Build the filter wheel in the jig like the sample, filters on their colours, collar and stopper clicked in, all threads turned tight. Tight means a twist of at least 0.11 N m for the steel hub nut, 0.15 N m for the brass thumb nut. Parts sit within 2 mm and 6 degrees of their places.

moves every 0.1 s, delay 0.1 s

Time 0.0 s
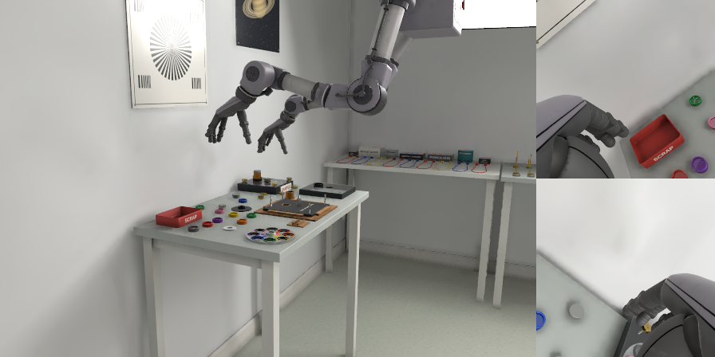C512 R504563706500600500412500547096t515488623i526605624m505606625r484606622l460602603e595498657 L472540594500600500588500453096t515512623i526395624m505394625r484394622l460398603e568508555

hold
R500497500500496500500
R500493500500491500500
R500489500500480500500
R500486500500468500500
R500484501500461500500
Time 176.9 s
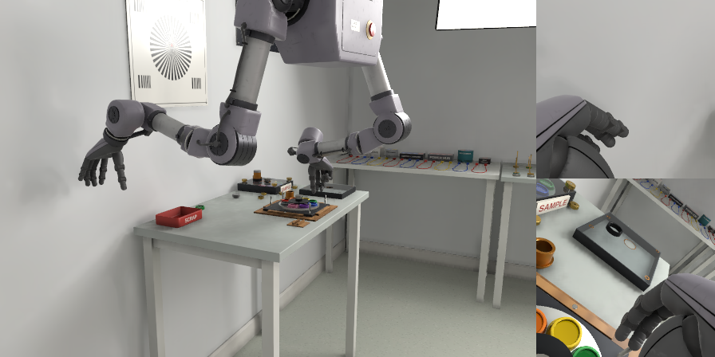C512 R546594659499600500547501588036t515521624i523572625m505573625r489540566l473538559e593530581 L390567554500600500582500443096t515512623i526395624m505394625r484394622l460398603e480534504

B509494494
B508495494
B507495495
B506495495
B506495495
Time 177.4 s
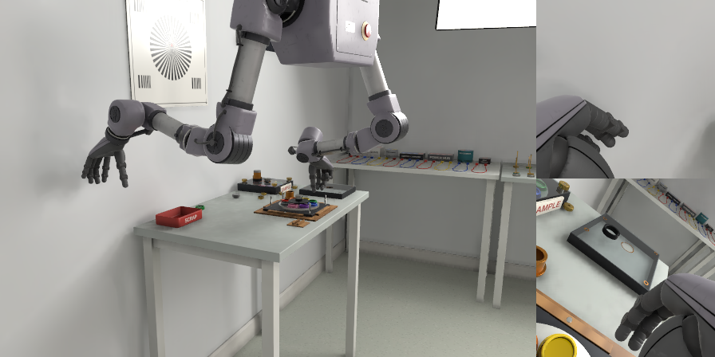C512 R547594665499600500549501587036t515521624i523572625m505573625r489540566l473538559e592530586 L388567563500600500581500441096t515512623i526395624m505394625r484394622l460398603e477534511

B506496496
B505496497
B503497497
B502498498
B502499499
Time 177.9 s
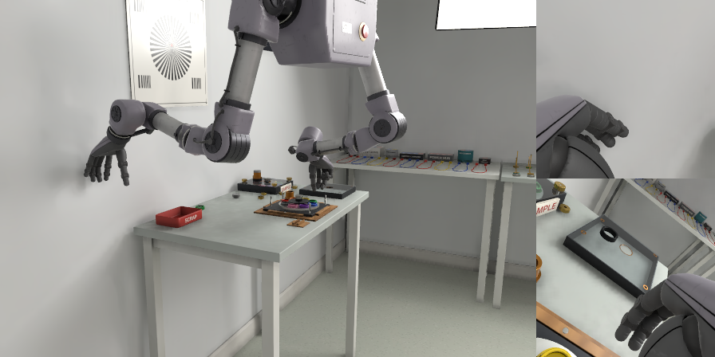C512 R547594668499600500550501587036t515521624i523572625m505573625r489540566l473538559e592530588 L387567568500600500580500440096t515512623i526395624m505394625r484394622l460398603e476534515

hold
hold
B501499499
B502498498
B503498498
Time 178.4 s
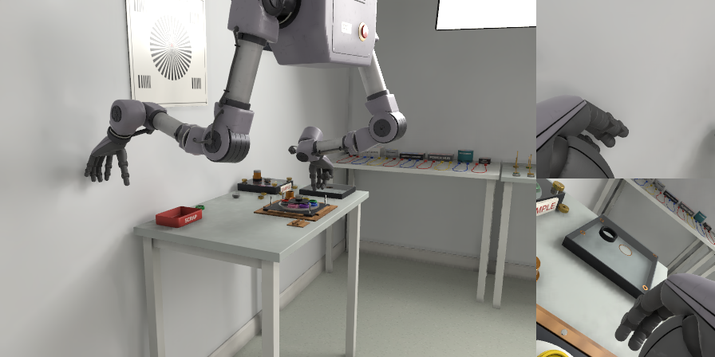C512 R547594668499600500550501587036t515521624i523572625m505573625r489540566l473538559e591530588 L387567569500600500580500439096t515512623i526395624m505394625r484394622l460398603e475534516

B503498498
B503498497
B504497497
B504497497
B504497497
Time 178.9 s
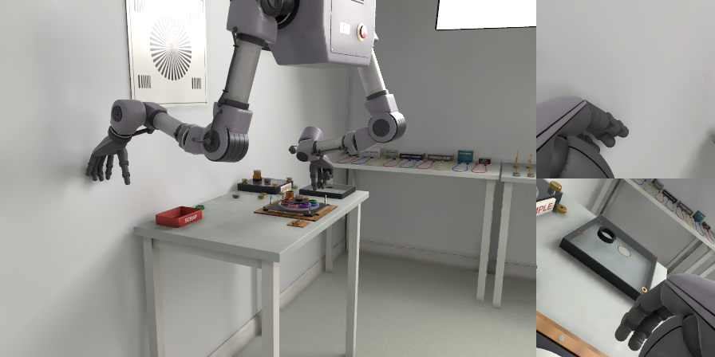C512 R548594670499600500551501586036t515521624i523572625m505573625r489540566l473538559e591530590 L387567572500600500579500439096t515512623i526395624m505394625r484394622l460398603e474534518

B504497497
B504497498
B503498498
hold
B501499499
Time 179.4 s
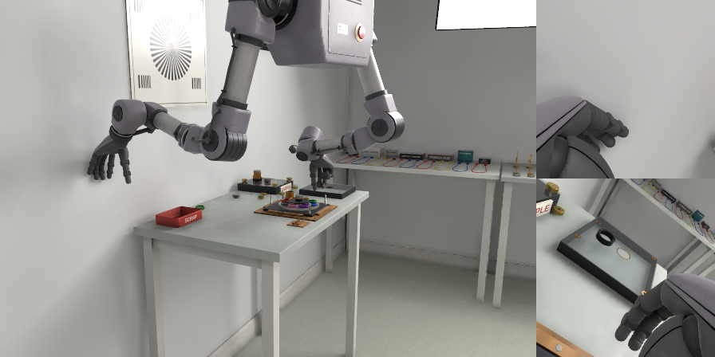C512 R548594673499600500552501586036t515521624i523572625m505573625r489540566l473538559e591530592 L386567576500600500578500438096t515512623i526395624m505394625r484394622l460398603e473534521

hold
Lm500499500
hold
Lm500498499
Lm500498499
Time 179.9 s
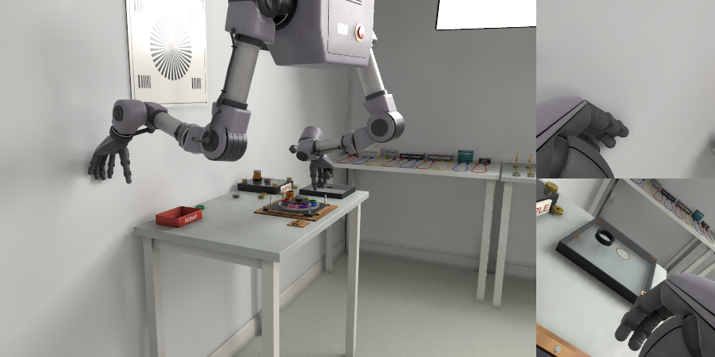C512 R548594673499600500552501585036t515521624i523572625m505573625r489540566l473538559e591530592 L386567577500600500578500438096t515512623i526395624m505395626r484394622l460398603e473534522

Lm500497499
hold
hold
hold
Lm500496500
hold
hold
Lm500497499
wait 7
Lm500496498
hold
hold
L510499495
L522499489
L537501481m500500501
L545502476m500502501
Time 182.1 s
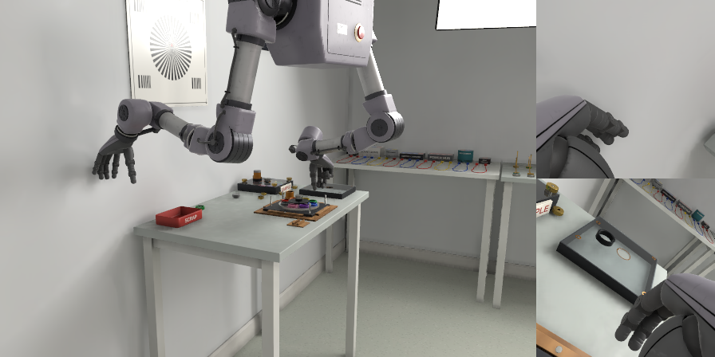C512 R548594673499600500552501585036t515521624i523572625m505573625r489540566l473538559e591530592 L395567572500600500578500438096t515512623i526395624m505390624r484394622l460398603e481536516

L549501474m500503501
L551500474
L551500474
L549501475
L544501477
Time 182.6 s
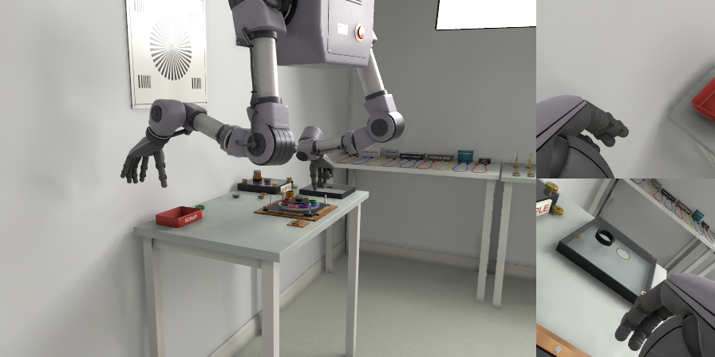C512 R548594673499600500552501585036t515521624i523572625m505573625r489540566l473538559e591530592 L419567560499600500578500438096t515512623i526395624m505393625r484394622l460398603e502534503

L538500480
L523500488
hold
hold
hold
